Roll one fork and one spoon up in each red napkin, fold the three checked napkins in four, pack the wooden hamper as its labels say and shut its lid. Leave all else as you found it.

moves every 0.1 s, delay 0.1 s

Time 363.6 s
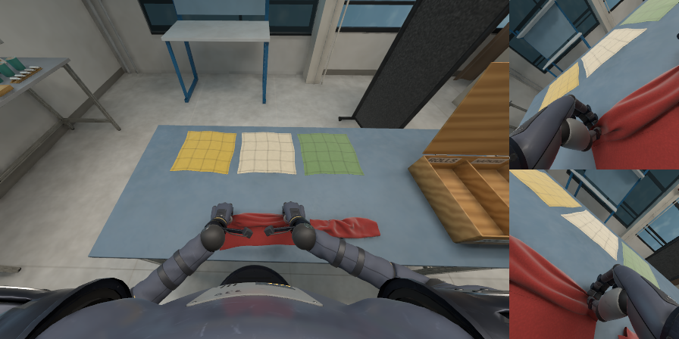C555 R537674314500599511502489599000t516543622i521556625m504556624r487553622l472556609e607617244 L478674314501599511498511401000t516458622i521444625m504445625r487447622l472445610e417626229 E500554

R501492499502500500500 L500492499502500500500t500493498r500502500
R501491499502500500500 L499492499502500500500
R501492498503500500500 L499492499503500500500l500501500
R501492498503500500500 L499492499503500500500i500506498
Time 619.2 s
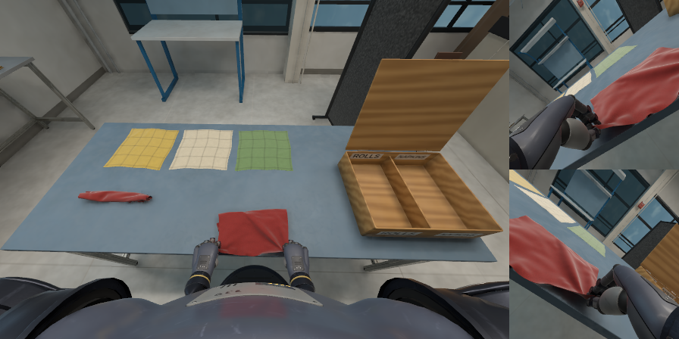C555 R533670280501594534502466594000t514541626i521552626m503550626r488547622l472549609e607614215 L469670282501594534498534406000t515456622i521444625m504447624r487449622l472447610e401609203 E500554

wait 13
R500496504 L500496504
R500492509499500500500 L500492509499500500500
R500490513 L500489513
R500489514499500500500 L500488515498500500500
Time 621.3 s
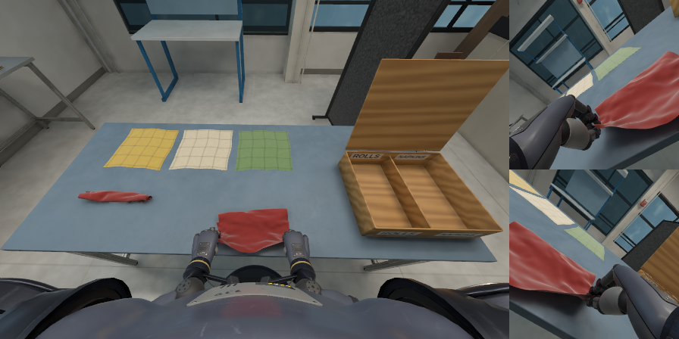C555 R533663288501595531502469595000t514541625i521552626m503550626r488547622l472549609e607615219 L469663290501595531498531405000t515456622i521444625m504447624r487449622l472447610e401611208 E500554

R500485521498500500500 L500485521498500500500
R501484522498500500500 L500485522497500500500
R500484522497500500500 L500484523497500500500
R500484523497500500500 L500483523498500500500e503510525
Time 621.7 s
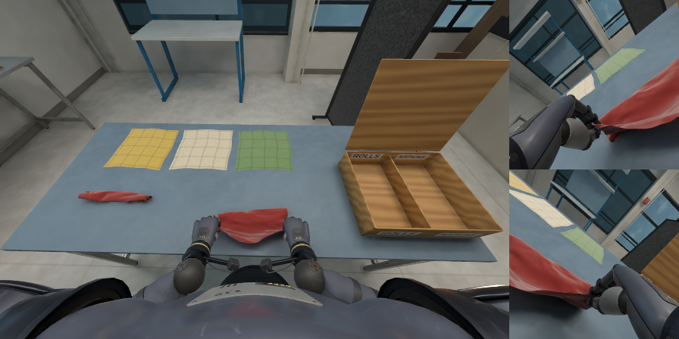C555 R533656297501596528502472596000t514542625i521552626m503550626r488547622l472549609e607617226 L470656298501596528498528404000t515456622i521444625m504447624r487449622l472447610e402615215 E500554

R500484524498500500500 L500483523498500500500e503509526
R500484525498500500500 L500484524497500500500e505509527
R500484525497500500500 L500484525497500500500e506508528
R501484525 L501484526498500500500
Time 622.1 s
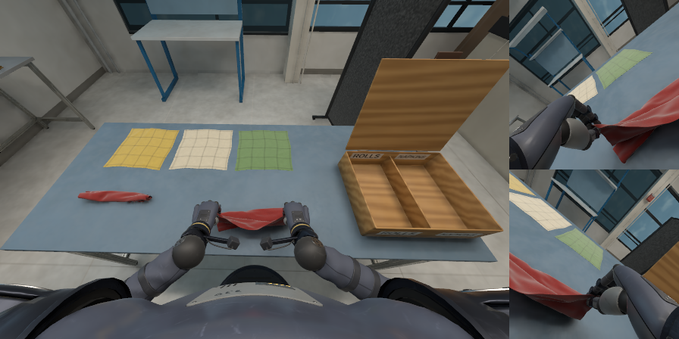C555 R533650306501597525502475597000t514542625i521552626m503550626r488547622l472549609e605619234 L470650307501597525498525403000t515456622i521444625m504447624r487449622l472447610e403619226 E500554

R501484526498500500500 L501485526498500500500
R500486525497500500500 L500485525498500500500
R500486525497500500500e494500527 L500486525498500500500
R500486525498500500500e495498527 L500487526498500500500
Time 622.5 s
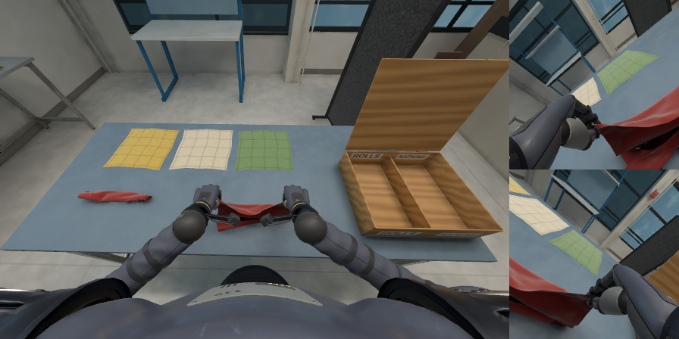C555 R534643317500598521502479598000t515542625i521552626m503550626r488547622l472549609e601621245 L470644318501598521498521402000t515456622i521444625m504447624r487449622l472447610e407622238 E500554

R500487526498500500500 L500488526498500500500
R501489526498500500500 L500489525498500500500
R501490526 L500490525498500500500
R500491526499500500500 L500491526498500500500
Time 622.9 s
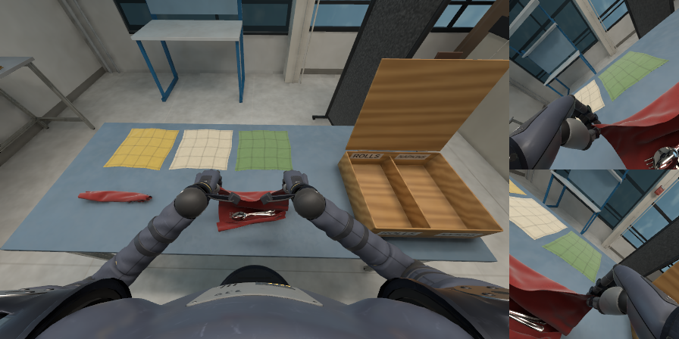C555 R534638328500598517502483598000t515542625i521552626m503550626r488547622l472549609e599620256 L470638329501598518498518402000t515456622i521443625m504447624r487449622l472447610e410623250 E500554

R500492523498500500500 L500492524
R500492520 L500491520499500500500
R500491515 L500490514
R500489509 L500489510499500500500
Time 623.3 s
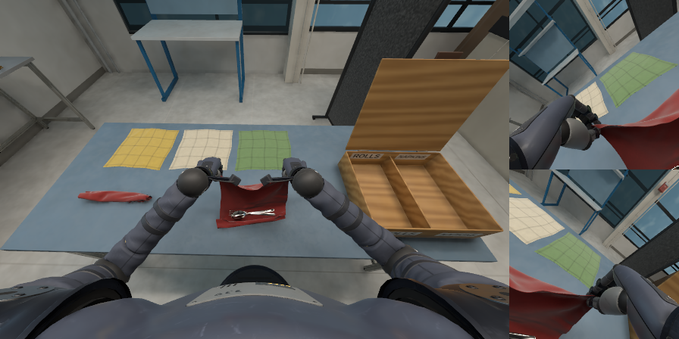C555 R534635338500599515502485599000t515542625i521552626m503550626r488547622l472549609e596619264 L471635339501599515498515401000t515456622i521443625m504447624r487449622l472447610e414622259 E500554

R500487505 L500487506
R500486504500500500500 L500486503
R500491502 L500491501
hold
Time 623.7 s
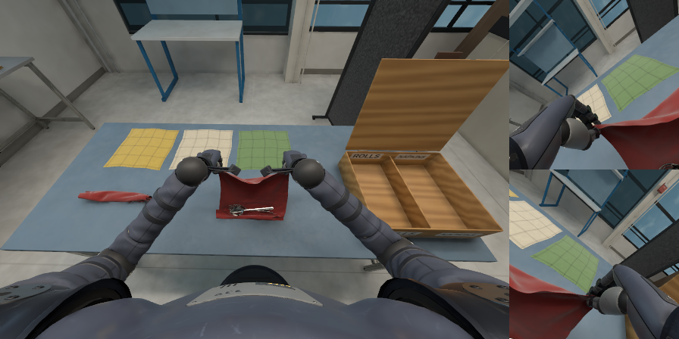C555 R534629342500599515502485599000t515542625i521552626m503550626r488547622l472549609e594618268 L471629343501599514498514401000t515456622i521443625m504447624r487449622l472447610e416621265 E500554

L500499500
hold
L500500500
hold
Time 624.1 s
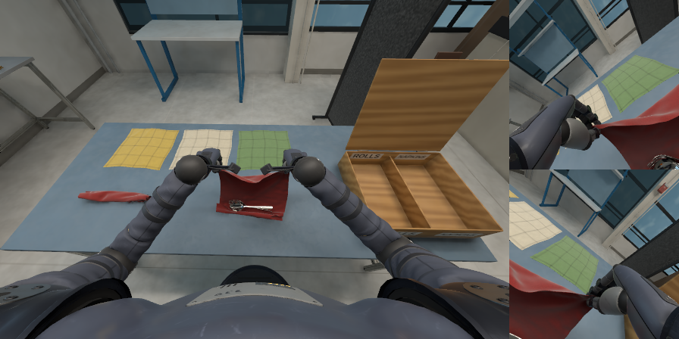C555 R534628342500599515502485599000t515542625i521552626m503550626r488547622l472549609e594618269 L471628344501599514498514401000t515456622i521443625m504447624r487449622l472447610e416621265 E500554

hold
hold
hold
hold
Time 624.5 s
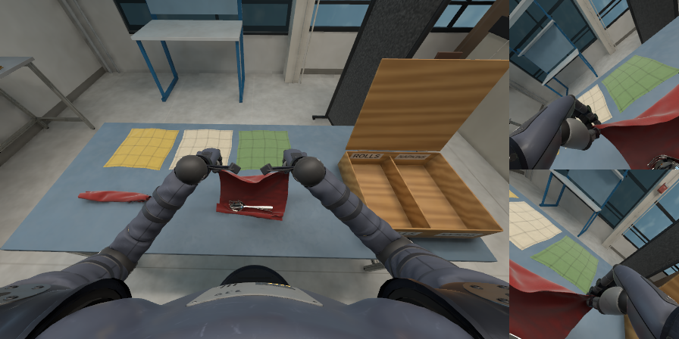C555 R534628342500599515502485599000t515542625i521552626m503550626r488547622l472549609e594618269 L471628344501599514498514401000t515456622i521443625m504447624r487449622l472447610e416621265 E500554

hold
hold
hold
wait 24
R500498495 L500498496e496498500
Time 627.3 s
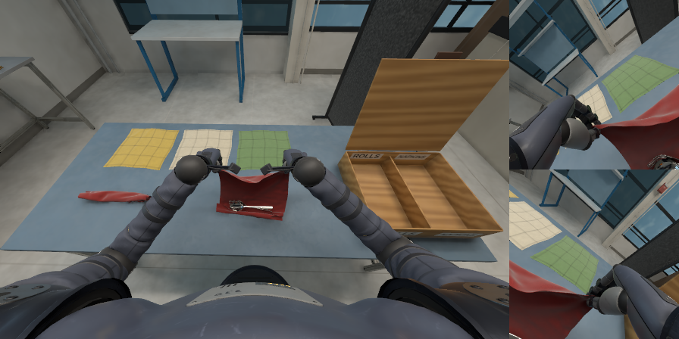C555 R534628342500599515502485599000t515542625i521552626m503550626r488547622l472549609e594618269 L471628344501599514498514401000t515456622i521443625m504447624r487449622l472447610e416621265 E500554

R500496490 L500496491501500500500
R500494485501500500500 L500495487
R500494482e505500494 L500495485501500500500
R500494482501500500500e505500494 L500495485501500500500
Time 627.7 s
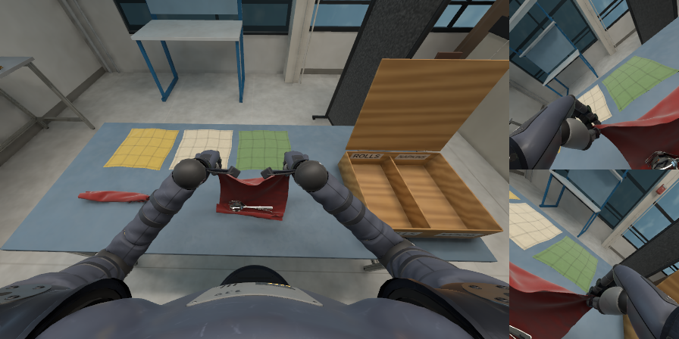C555 R534626338500599516502484599000t515542625i521552626m503550626r488547622l472549609e595618267 L471627340501599515498515401000t515456622i521443625m504447624r487449622l472447610e414621264 E500554

R500494483e504501494 L500495486501500500500
R500495485501500500500 L500495488501500500500
R500496488501500500500 L500496490501500500500
R500497493 L500498494
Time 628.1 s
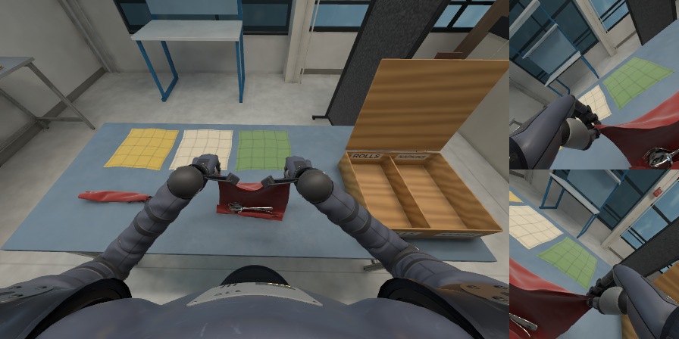C555 R534624331500599517502483598000t515542625i521552626m503550626r488547622l472549609e597618264 L470625334501599517498517401000t515456622i521443625m504447624r487449622l472447610e413621261 E500554

R500499498
L500500500
hold
hold
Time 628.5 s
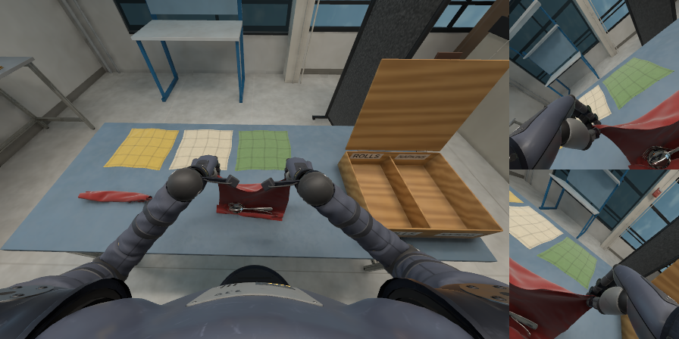C555 R534624330500598517502483598000t515542625i521552626m503550626r488547622l472549609e597619263 L470624333501599517498517402000t515456622i521443625m504447624r487449622l472447610e413621260 E500554

hold
hold
hold
hold
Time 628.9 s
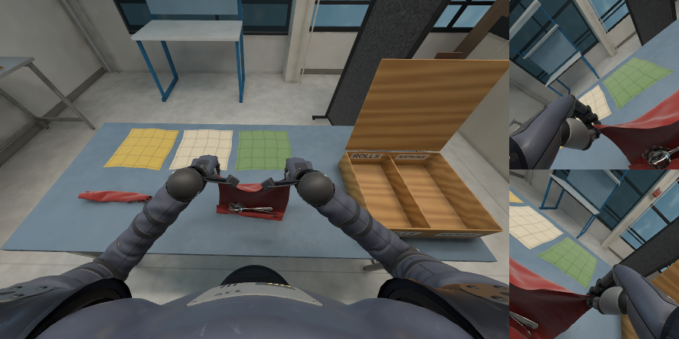C555 R534624330500598517502483598000t515542625i521552626m503550626r488547622l472549609e597619264 L470624333501599517498517402000t515456622i521443625m504447624r487449622l472447610e413621260 E500554

hold
hold
hold
R500505495 L500504494501500500500
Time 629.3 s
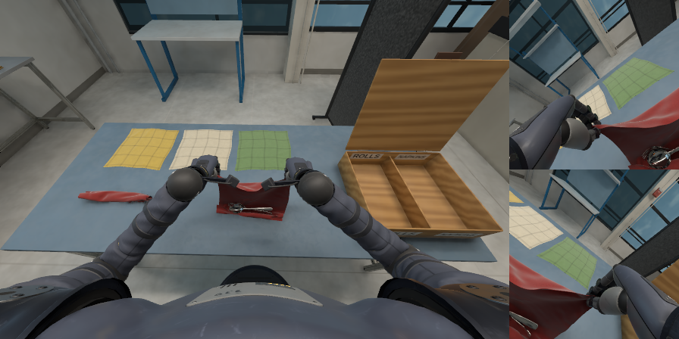C555 R534624330500598517502483598000t515542625i521552626m503550626r488547622l472549609e597619264 L470624333501599517498517402000t515456622i521443625m504447624r487449622l472447610e413621260 E500554

R500510489501500500500 L500509489
R500514485502500500500 L500513484501500500500
R500515484 L500514482502500500500
R500518482502500500500 L500515481
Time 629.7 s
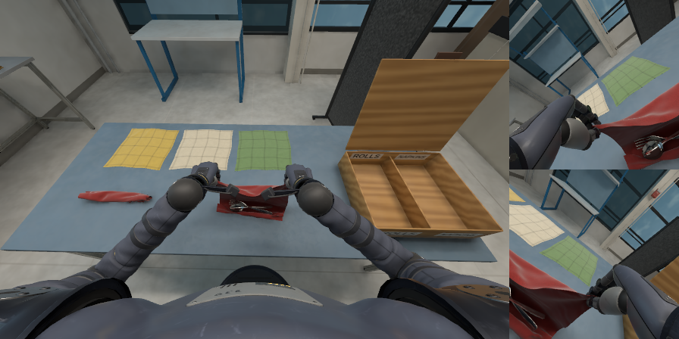C555 R534628325500598519502481598000t515542625i521552626m503550626r488547622l472549609e598619259 L470628328501598519498519402000t515456622i521443625m504447624r487449622l472447610e411622255 E500554

R500519481502500500500 L499517480502500500500
R500521479502500500500 L499519479
R500521478502500500500e510499476 L500520477502500500500
R499522476503500500500e510498476 L500521476503500500500
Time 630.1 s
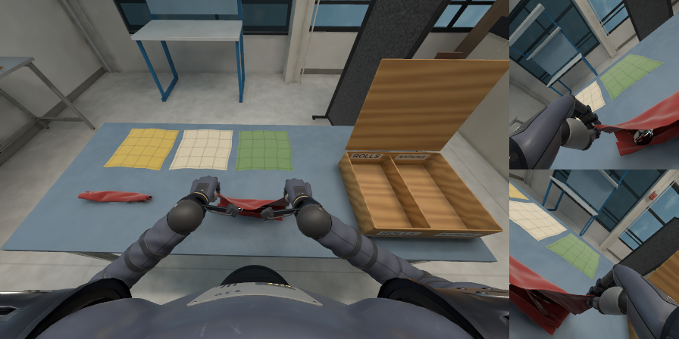C555 R534637317500598522502478598000t515542625i521552626m503550626r488547622l472549609e602620248 L470636320501598521498521402000t515456622i521443625m504447624r487449622l472447610e407622243 E500554

R499523476503500500500e509497474 L500522475503500500500e489493470
R500524475503500500500e508496473 L500522475503500500500e490491471
R500524475503500500500e507495473 L499523475503500500500e492490470
R500523475503500500500e506495475 L500524475503500500500e494490471
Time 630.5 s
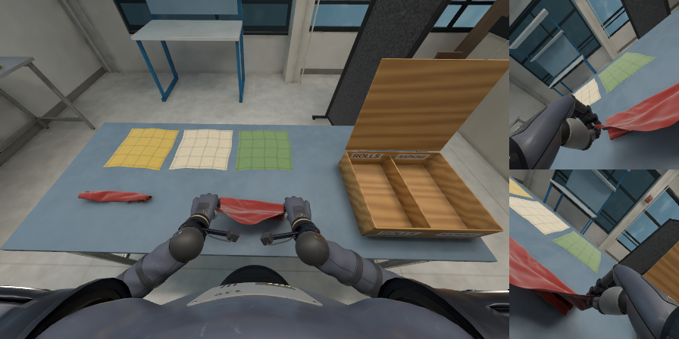C555 R533646307500596526502474596000t515542625i521552626m503550626r488547622l472549609e606619237 L470645309501597526498526403000t515456622i521443625m504447624r487449622l472447610e403619230 E500554

R500523474503500500500e505494476 L500523475503500500500
R500523474503500500500e504495478 L500523475503500500500
R500522474503500500500e503495480 L500523475503500500500
R500521475503500500500e502495482 L499522477503500500500
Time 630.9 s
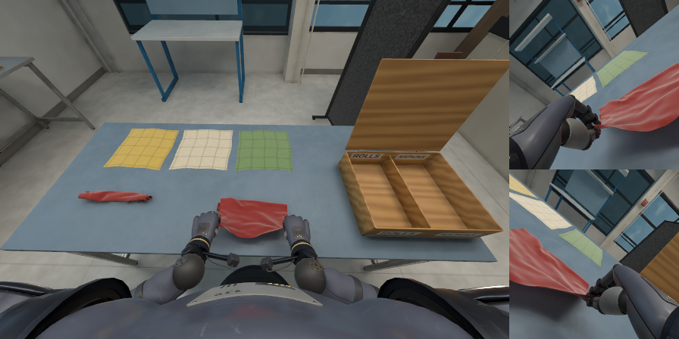C555 R533656296501595531502469595000t515542625i521552626m503550626r488547622l472549609e608616227 L470655299501595530498530405000t515456622i521443625m504447624r487449622l472447610e400615218 E500554

R499520476503500500500e501496483 L499520478503500500500
R500518477502500500500e500496485 L500520478503500500500
R500517477502500500500e500497487 L500519479
R500516479502500500500 L500517481502500500500
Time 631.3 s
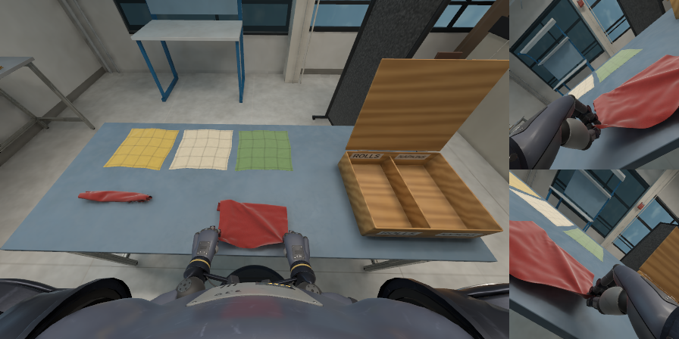C555 R533664286501594534502466594000t515542625i521552626m503550626r488547622l472549609e608615220 L470664289501594534498534406000t515456622i521443625m504447624r487449622l472447610e400611209 E500554

R500514481502500500500 L500515483502500500500
R500512484 L500513485502500500500
R499510486501500500500 L500511488
R500506492 L500507493
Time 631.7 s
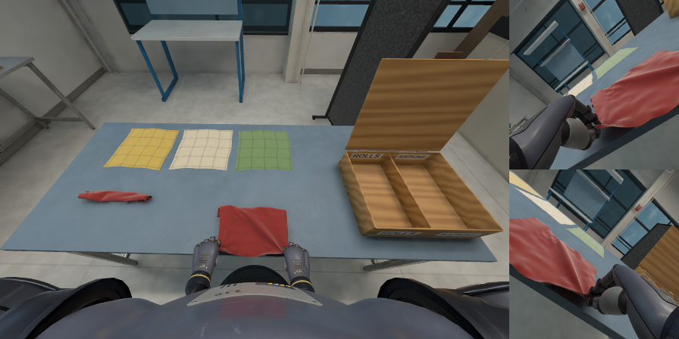C555 R533670278501593537502463593000t515542625i521552626m503550626r488547622l472549609e608613215 L469670282501593537498537407000t515456622i521443625m504447624r487449622l472447610e401609204 E500554

R500502497
L500500500
hold
hold
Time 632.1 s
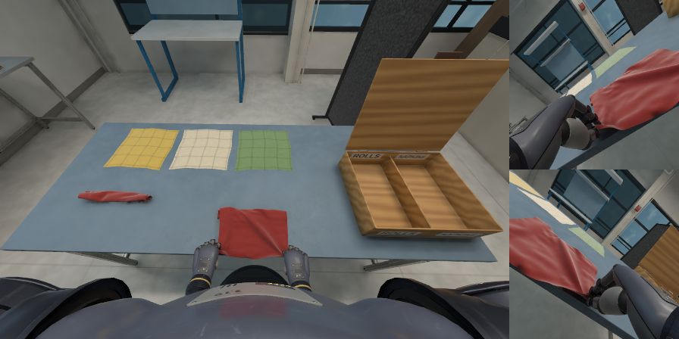C555 R533671276501593537502463593000t515542625i521552626m503550626r488547622l472549609e607613214 L469671281501593537498537407000t515456622i521443625m504447624r487449622l472447610e401609203 E500554

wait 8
Rt502515495i499491497m501496498r499501500l500501500 Lt501495498i499506498m501500500r500499500l500499500
Rt501504498i500499499m501503499r499508501l500506500 Lt501503500i500500499m500496500r500494500l500494500
Rt501492499i500509500m501512500r500513500l499514501 Lt500512502i500494500m500491501r500492499l500491500
Rt500488499i499513500m501513500r500515500l500515500 Lt500514502i500492500m500490501r500488500l500489500
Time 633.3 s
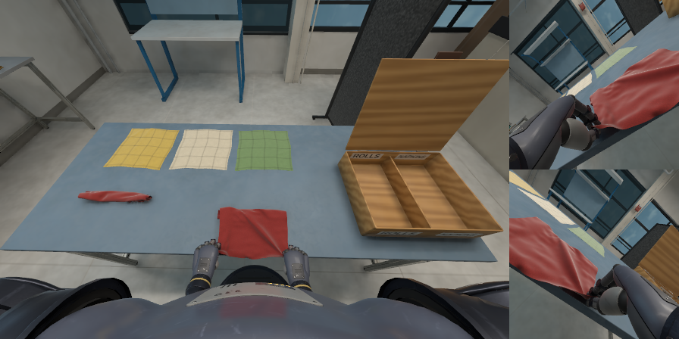C555 R533671277501593537502463593000t514540625i522552626m503552625r487552622l472553609e607613214 L469671281501593537498537407000t515458622i521443625m504444624r487446622l472443609e401609203 E500554

Rt501487499i499514499m500511500 Lr500491500l500491500
Rt500493500i500507499m500505500l501505499
Rr500502500
Ri500499500
